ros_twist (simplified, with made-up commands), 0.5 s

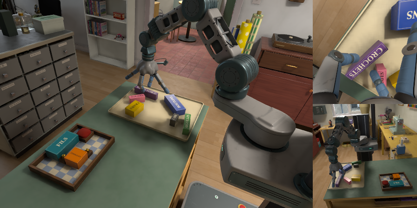R 615 -211 61, 0 0 -100, 7 100 0, 42, tips 0 -31 158, 124 0 138, 0 31 158, -124 0 138. Base. Camera 229 616 605, 29 -76 -58, -91 -41 8

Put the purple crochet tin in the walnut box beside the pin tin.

twist: {linear: {x: -0.001, y: 0.000, z: -0.008}, angular: {x: 0.00, y: 0.00, z: 0.00}}
gripper: {position: 0.025}
thumb: {thumb_x: 0.000, thumb_y: 0.019, thumb_z: -0.001}
index: {index_x: 0.000, index_y: 0.000, index_z: 0.000}
middle: {middle_x: 0.000, middle_y: -0.014, middle_z: 0.000}
ring: {ring_x: 0.000, ring_y: 0.000, ring_z: 0.000}
cmd_vel: {linear: {x: 0.000, y: 0.000}, angular: {z: 0.000}}
